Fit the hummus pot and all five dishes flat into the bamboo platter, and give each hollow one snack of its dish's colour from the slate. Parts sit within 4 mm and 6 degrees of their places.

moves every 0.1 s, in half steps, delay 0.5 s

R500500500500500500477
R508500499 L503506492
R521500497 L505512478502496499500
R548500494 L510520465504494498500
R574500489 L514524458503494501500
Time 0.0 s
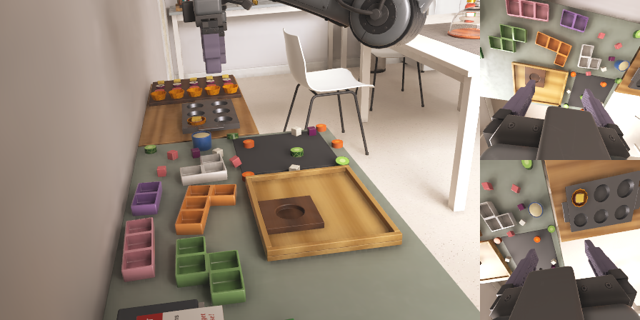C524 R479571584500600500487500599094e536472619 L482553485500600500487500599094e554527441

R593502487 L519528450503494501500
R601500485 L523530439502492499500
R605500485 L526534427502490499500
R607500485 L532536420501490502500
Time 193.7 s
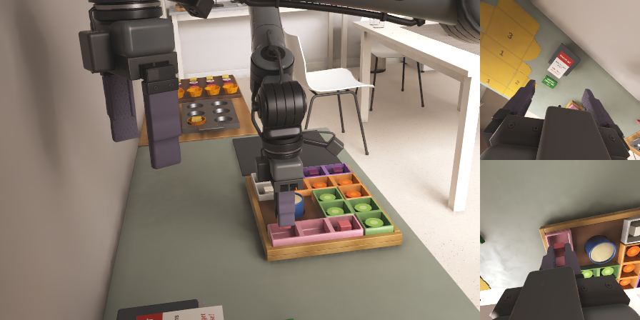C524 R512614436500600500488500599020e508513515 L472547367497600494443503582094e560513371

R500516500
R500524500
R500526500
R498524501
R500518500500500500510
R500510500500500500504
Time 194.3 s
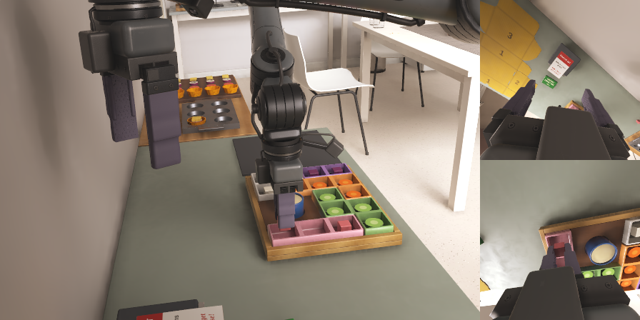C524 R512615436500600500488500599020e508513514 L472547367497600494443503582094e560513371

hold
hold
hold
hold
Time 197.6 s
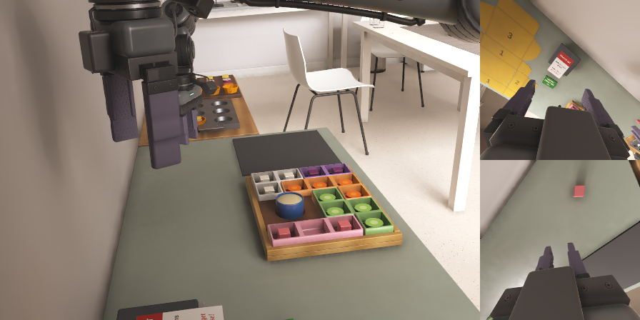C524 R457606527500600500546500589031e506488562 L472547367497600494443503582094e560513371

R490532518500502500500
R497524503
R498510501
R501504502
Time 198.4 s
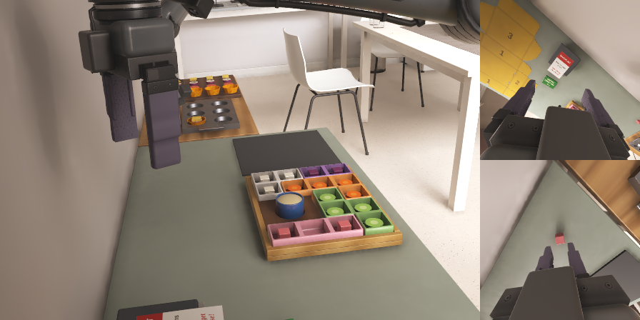C524 R445613546500600500556500583031e498490558 L472547367497600494443503582094e560513371

R500524500
R499536498
R498544501500502500497
R499540498
R500530500
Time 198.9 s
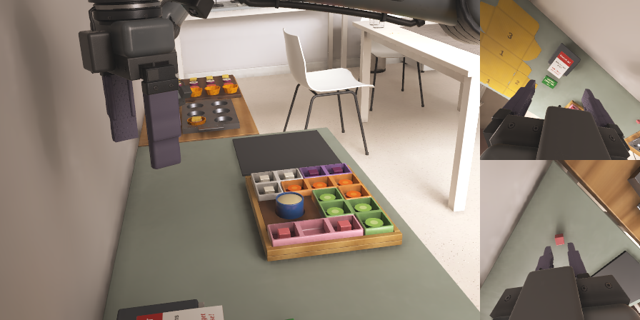C524 R445614546500600500556500583031e498491557 L472547367497600494443503582094e560513371

R501516502
R500504500500500500497
hold
R500500500500500500497
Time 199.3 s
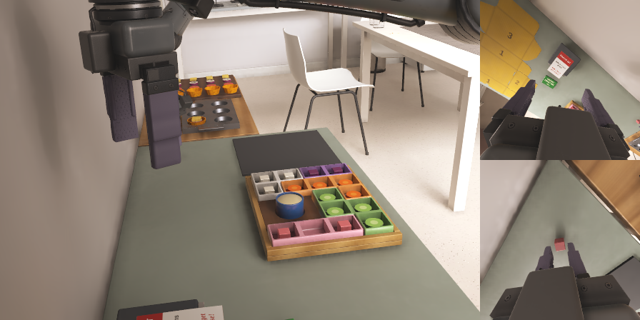C524 R445622546500600500557500582031e494496550 L472547367497600494443503582094e560513371

hold
R500500500500500500497
hold
hold
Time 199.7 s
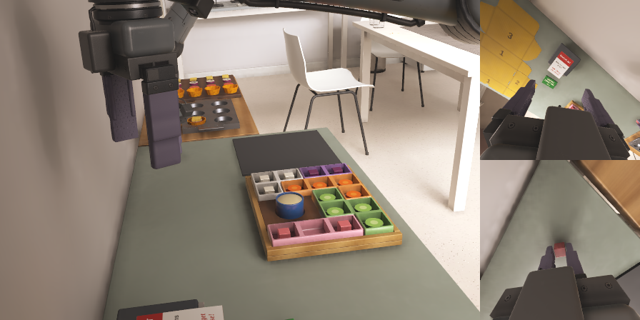C524 R445625546500600500557500582025e493497548 L472547367497600494443503582094e560513371

R500486500
R500470500
R504450498
R508436490500498500500
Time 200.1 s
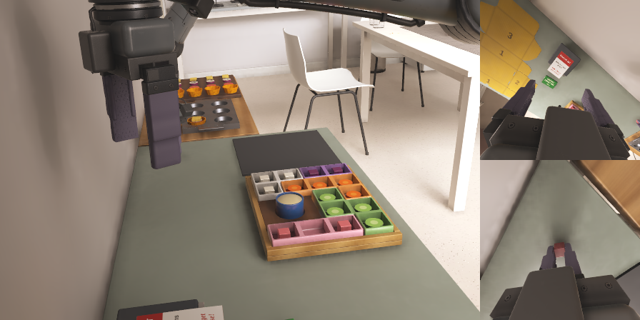C524 R445625546500600500557500582020e493497548 L472547367497600494443503582094e560513371

R521438473500494500500
R535446451500490500500e531468539
R551464433500486500500e529478526
R558482424500486500500e529492511
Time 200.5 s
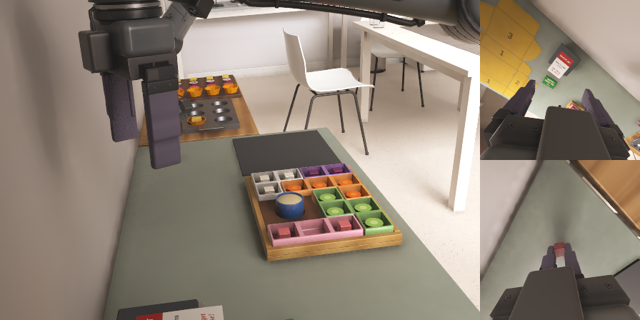C524 R445622546500600500557500582020e495496551 L472547367497600494443503582094e560513371

R564494414497484499500
R564498414497484499500
R564500414500484500500
R564502414500484500500
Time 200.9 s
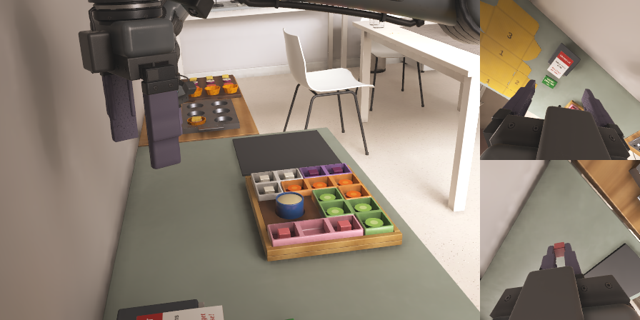C524 R451608538500600500552500585020e504487563 L472547367497600494443503582094e560513371

R564502414500484500500
R562500415500484500500
R564500414500484500500e510520478
R564500414500484500500
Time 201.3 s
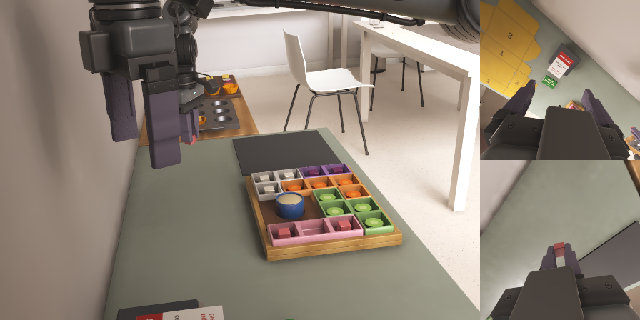C524 R463606522500600500543500590020e508488562 L472547367497600494443503582094e560513371

R562500415500482500500
R564500414499482498500
R562500415497484499500
R562500415498484501500e492526462
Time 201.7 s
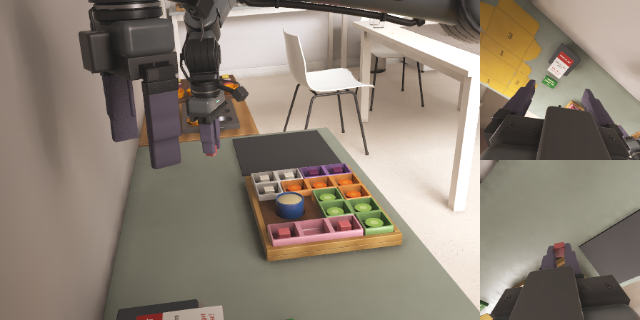C524 R478606503500600500531500595020e514492558 L472547367497600494443503582094e560513371

R564500414500484500500e486530454
R564500414500484500500
R564500414500484500500
R563500417500484500500
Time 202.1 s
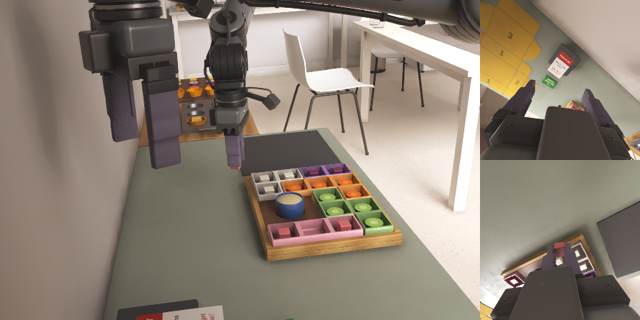C524 R494606481501600500517500599020e516499549 L472547367497600494443503582094e560513371

R560502418500484500500
R558504424500486500500
R551510433499488498500
R542518446499490498500e500516441
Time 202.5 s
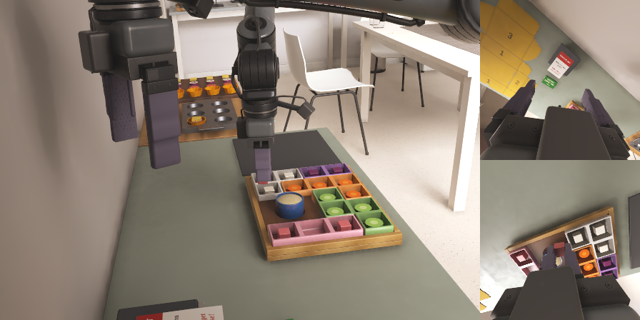C524 R506606464500600500506500600020e514504541 L472547367497600494443503582094e560513371

R525526467500494500500
R509530487500496500500
R504524498
R500514500
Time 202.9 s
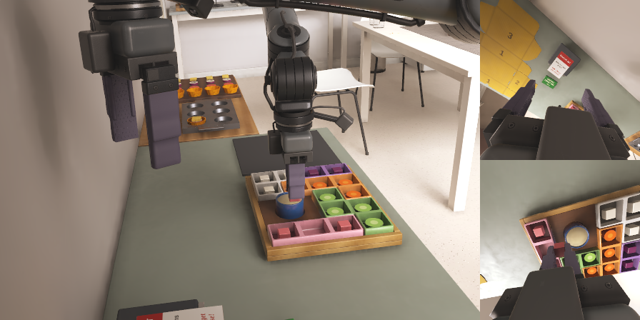C524 R520607446500600500494500600020e513510526 L472547367497600494443503582094e560513371

hold
R500500500
hold
hold
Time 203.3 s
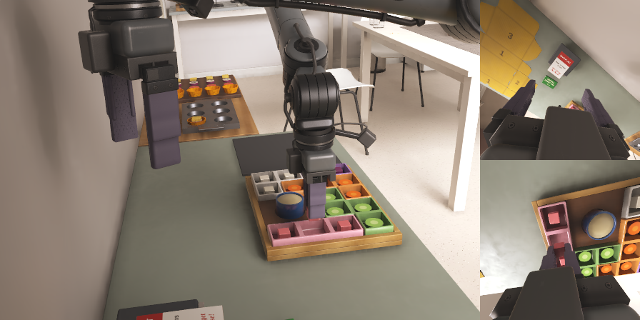C524 R526612438500600500488500599020e513513516 L472547367497600494443503582094e560513371

R500508500
R502516499
R502522499
R500526500
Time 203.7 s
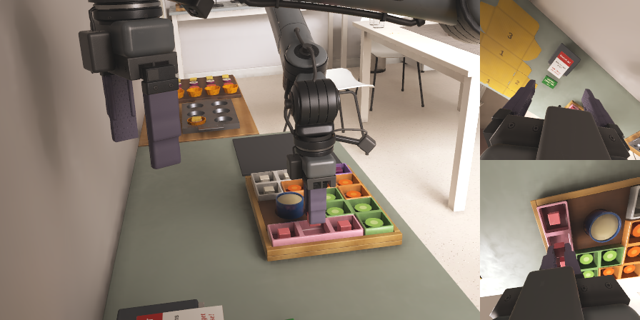C524 R526614438500600500488500599020e513513515 L472547367497600494443503582094e560513371

R498526501
R500520500500500500504
hold
R500502500
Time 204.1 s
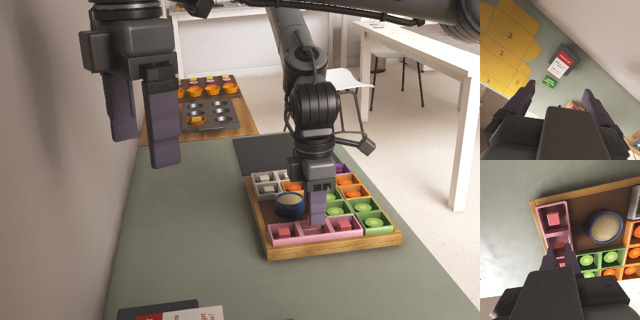C524 R527616438501600500488500599020e514513514 L472547367497600494443503582094e560513371

hold
hold
hold
hold
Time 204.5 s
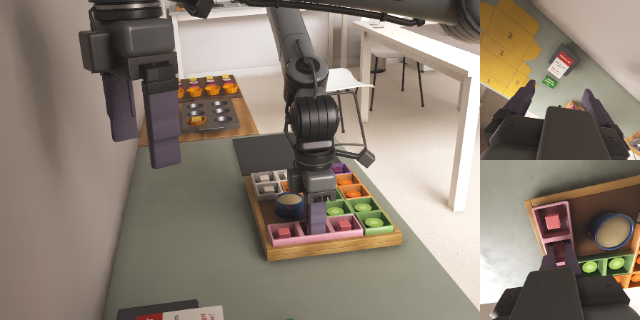C524 R526621438500600500488500599021e515514511 L472547367497600494443503582094e560513371

hold
R500488500
R500474500
R502458504
R501442508500500500540
R501430517500500500540
R500426529500500500540
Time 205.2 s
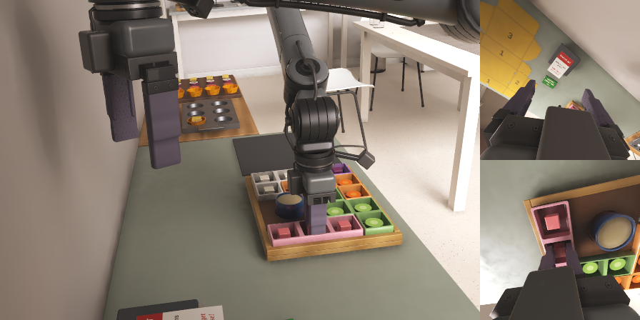C524 R526621438500600500488500599024e515514512 L472547367497600494443503582094e560513371

R501422541500500500540
R503420549500500500540
R504420553501500502540
R505420555501500502540
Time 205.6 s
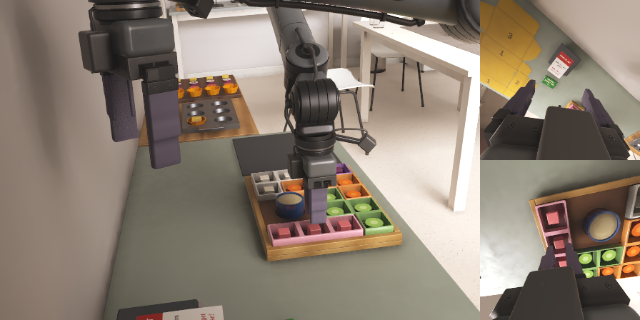C524 R527610439501600500488500599024e513512520 L472547367497600494443503582094e560513371

R502420554500500500530
R502420554
R503426549
R502436543503500501500
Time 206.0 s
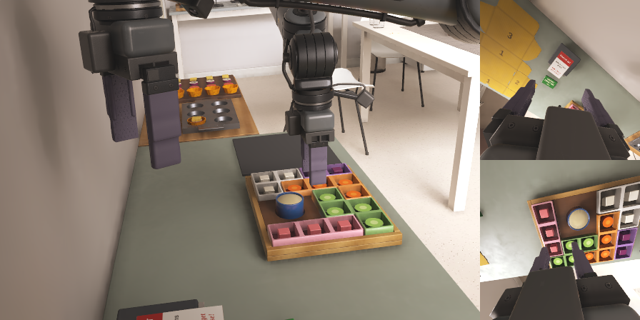C524 R527595447501600499488501599053e510509531 L472547367497600494443503582094e560513371

R501454532e456478513
R502472519
R502488510
hold
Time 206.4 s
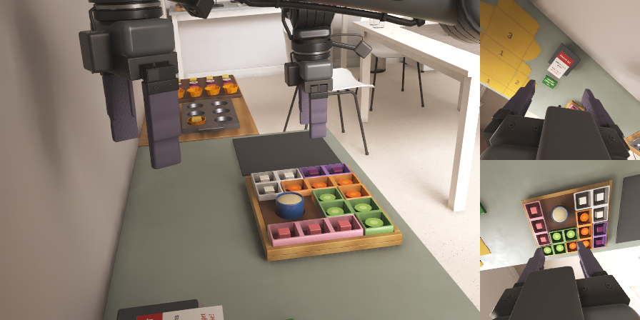C524 R528577459500600499488501599072e499502543 L472547367497600494443503582094e560513371

hold
hold
hold
hold
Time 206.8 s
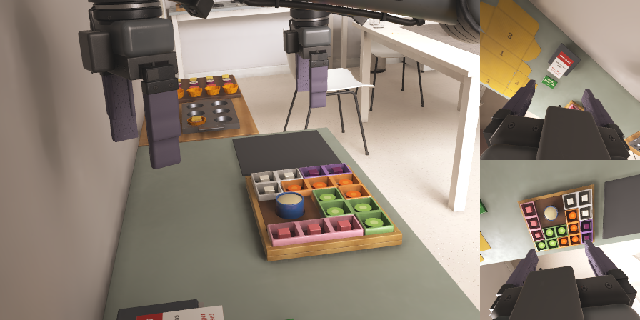C524 R528566466500600500488500599094e488497546 L472547367497600494443503582094e560513371

hold
hold
hold
hold
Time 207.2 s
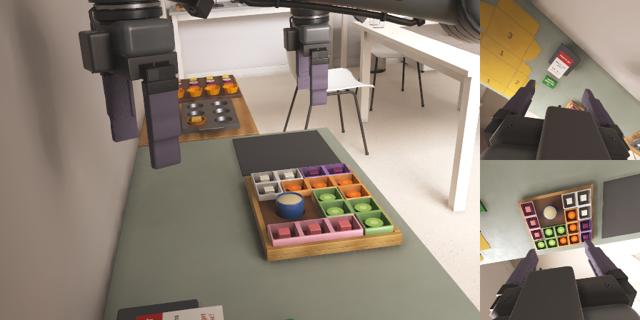C524 R528566467500600500488500599094e488497546 L472547367497600494443503582094e560513371

hold
hold
hold
hold
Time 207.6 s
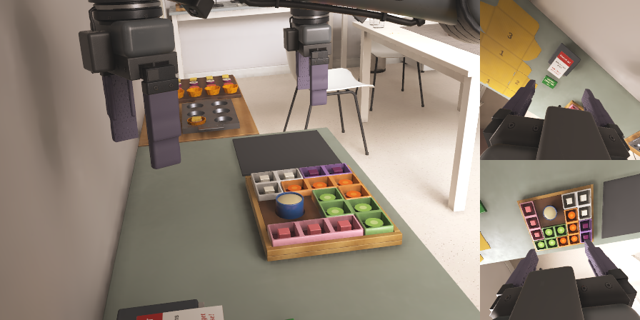C524 R528566467500600500488500599094e488497546 L472547367497600494443503582094e560513371

hold
hold
hold
hold
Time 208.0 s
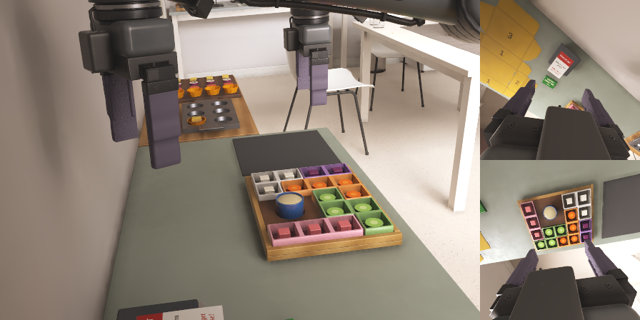C524 R528566467500600500488500599094e488497546 L472547367497600494443503582094e560513371

done
